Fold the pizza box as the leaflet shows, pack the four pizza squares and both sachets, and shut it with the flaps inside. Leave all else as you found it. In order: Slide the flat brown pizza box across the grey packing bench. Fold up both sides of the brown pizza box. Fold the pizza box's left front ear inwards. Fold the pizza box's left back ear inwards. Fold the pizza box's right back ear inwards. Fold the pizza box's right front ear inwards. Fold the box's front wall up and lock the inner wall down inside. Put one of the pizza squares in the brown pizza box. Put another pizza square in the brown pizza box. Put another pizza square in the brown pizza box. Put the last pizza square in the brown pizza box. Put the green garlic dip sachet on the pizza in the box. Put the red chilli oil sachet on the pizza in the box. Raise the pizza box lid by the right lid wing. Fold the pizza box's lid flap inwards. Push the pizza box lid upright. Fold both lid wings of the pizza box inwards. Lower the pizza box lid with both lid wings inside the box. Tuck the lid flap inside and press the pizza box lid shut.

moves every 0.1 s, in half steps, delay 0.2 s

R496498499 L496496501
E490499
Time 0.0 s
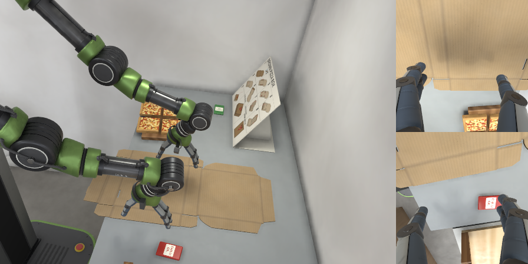C539 R482718414500600500598500482126t500425646i512574647m488574647e417634404 L504718482500600500402500518126t500575645i512426647m488426647e442629494

E465497
L496498499 E434495
E412493
E410493
E431495
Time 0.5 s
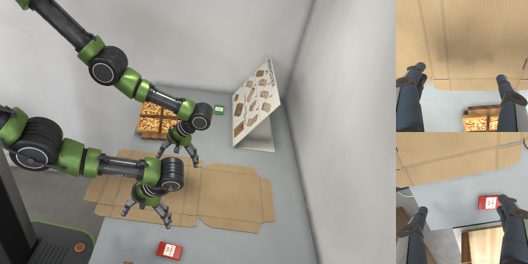C539 R482718414500600500598500482126t500425646i512574647m488574647e417634404 L504718482500600500402500518126t500575645i512426647m488426647e442628494

hold
hold
hold
hold
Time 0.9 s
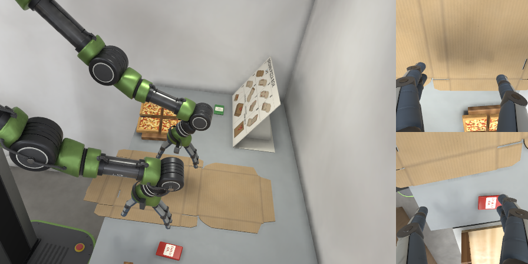C539 R482718414500600500598500482126t500425646i512574647m488574647e417634404 L504718482500600500402500518126t500575645i512426647m488426647e442628494

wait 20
R496498501500502500500t500501500i500499500m500499500 L494498499500498500500t500499500i500501500m500501500
R492502499500510500500t500503501i500498501m500498501 L489504498502490498500t500497501i500503501m500503501
R488506500500520500500t500510504i500492503m500492503 L485512495501480496500t500490504i500508503m500508503
R484510499498530498500t500504500i500498500m500498500 L480520491501472494500t500496501i500502501m500502501
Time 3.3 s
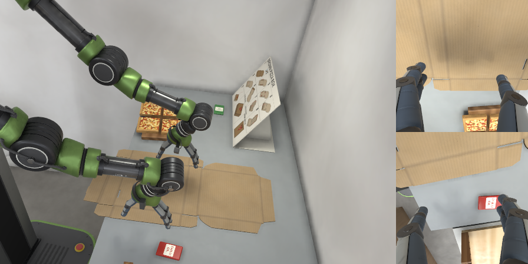C539 R482718415500600500598500481126t500426646i512573647m488573647e417634403 L504718482500600500402500518126t500574646i512427647m488427647e442629494

R482510499498534498500t500511503i500492502m500492502 L478520490501466494500t500489503i500509502m500509502
R480510500498534498500t500497497i500502498m500502498 L474520493501466494500t500503497i500499498m500499498
R478508500500534500500t500499498i500499498m500499498 L472516493501466494500t500501497i500500498m500500498
R478510500500534500500t500498497i500500498m500500498 L471516495501466494500t500502497i500499498m500499498
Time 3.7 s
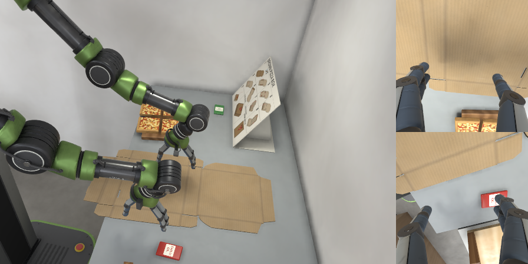C539 R480720414500600499594499466115t500435648i512567649m488567649e413637402 L501721481503600501400503503114t500565648i512434649m488434649e437633495

R478508500500536500500t500502499i500497499m500497499 L471514495499466494500t500497499i500503499m500503499
R476510500500536498500t500504500i500496500m500496500 L469512498499466494500t500495500i500504500m500504500
R474508501500536498500t500505500i500495500m500495500 L469510498499466496500t500495500i500504500m500504500
R474508501500534498500t500505500i500495500m500495500 L467508500499466496500t500495500i500504500m500504500
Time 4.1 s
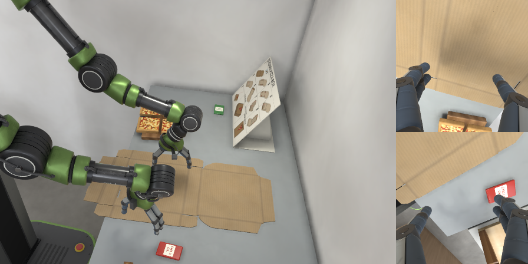C539 R477722415500600498586499449114t500434646i512565647m488565647e408641401 L497724480506600502401506484114t500566645i512435647m488435647e430639497

R473506499500534500500t500504500i500495500m500495500 L465506500499464496500t500495500i500504500m500504500
R471506499500534500500t500504500i500495500m500495500 L464506501499464496500t500495500i500504500m500504500
R469506500500536500500t500504500i500495500m500495500 L464504501497466496500t500495500i500504500m500504500
R469506500500536498500t500504500i500495500m500495500 L462504501497466496500t500495500i500504500m500504500
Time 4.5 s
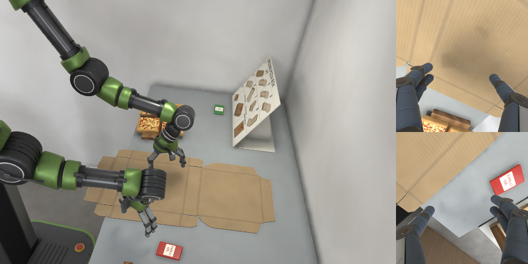C539 R473723415500600498576498435104t500439646i512560647m488560647e403644400 L493726480507600503406508468104t500560646i512439647m488439647e424643498

R469504500500536498500t500505500i500495500m500495500 L462502503497466496500t500495500i500505500m500505500
R469504500500536498500t500505500i500495500m500495500 L460502503497466496500t500495500i500505500m500505500
R467504500500536500500t500505500i500495500m500495500 L458500504498466498500t500495500i500505500m500505500
R466504502500536500500t500505500i500495500m500495500 L456500502496466499500t500496500i500505500m500505500
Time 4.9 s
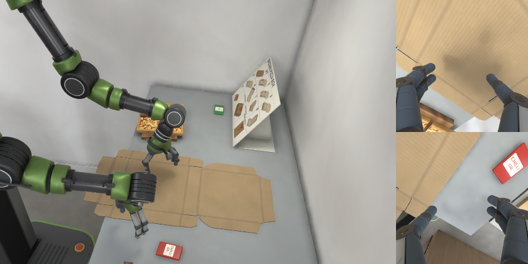C539 R468724415500600498560498420091t500445646i512553647m488553647e393649399 L487727480508600504415509448092t500554645i512445647m488445647e412649501

R466504502500536498500t500505500i500495500m500495500 L456498502496466499500t500495500i500505500m500505500
R464504501500536498500t500505500i500495500m500495500 L456498502496466501500t500496500i500505500m500505500
R464504501502536498500t500505500i500495499m500495499 L456498502496464501500t500495498i500505500m500505500
R464504501502536500500t500505498i500495497m500495497 L455498500496464501500t500496497i500505500m500505500
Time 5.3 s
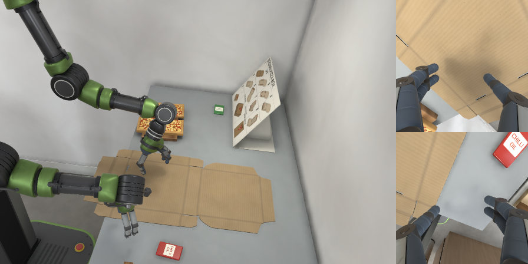C539 R463725415500600497542498409080t500451646i512548647m488548647e384652398 L480727481509600503427509433080t500548645i512450647m488450647e403653503

R464504503502536500500t500505500i500496500m500496500 L453498501496464501500t500494494i500505498m500505498
R464504503500536500500t500517498i500488499m500488499 L453498499496466501500t500496495i500505496m500505496
R462504503502536498500t500504493i500495493m500495493 L453498499496466503500t500495493i500506493m500506493
R460504503502536498500i500498493m500498493 L453500497496466503500i500505493m500505493
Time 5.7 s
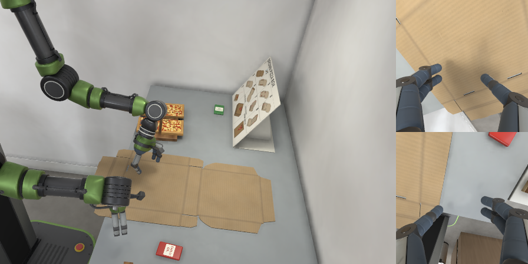C539 R458725415500600498526498403069t500456645i512542645m488542645e378654398 L474726481507600503439507421070t500543642i512456646m488456646e396655504

R460504503502536498500t500497493i500501493m500501493 L455500496497466505500t500496493i500504493m500504493
R460506505502538500500t500502493i500499493m500499493 L454502492495466505500i500504493m500504493
R460506505502538500500t500503500i500499500m500499500 L455502490495466507500t500493498i500504499m500504499
R461506507502538500500t500512496i500492498m500492498 L455506488495464507500t500485495i500511498m500511498
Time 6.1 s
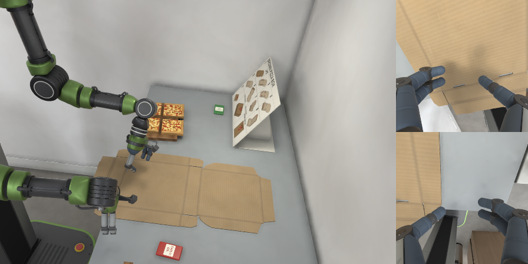C539 R452726416500600499503499400057t500462637i512536637m488536637e366656398 L466726481505600502458504410055t500536634i512464637m488464637e385657505

R463506507502534500500t500504496i500497498m500497498 L459506485497466507500t500499500i500501500m500501500
R472504505502524500500t500509496i500493497m500493497 L468506490497476505500t500494496i500507495m500507495
Rt500514493i500488495m500488495 Lt500506499i500498496m500498496
R494500501500506500500t500500497i500499496m500499496
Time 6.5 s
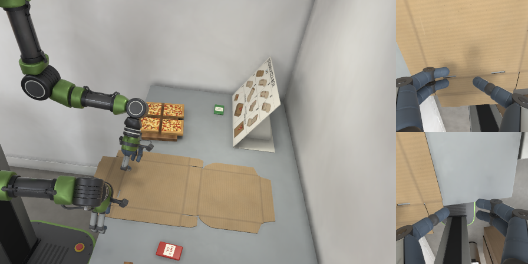C539 R446727417500600500483500401043t500470632i512530634m488530634e357657398 L459727479501600501476501403041t500528631i512470635m488470635e378657506

R498500500t500492499i500505498m500505498
hold
hold
hold
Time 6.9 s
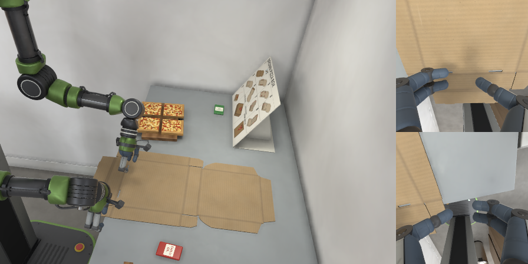C539 R445728417500600500479500402040t500471629i512528631m488528631e356657398 L458728478500600500479500402045t500532629i512469631m488469631e377657506

hold
R494498501 L496498499
L496498499
hold
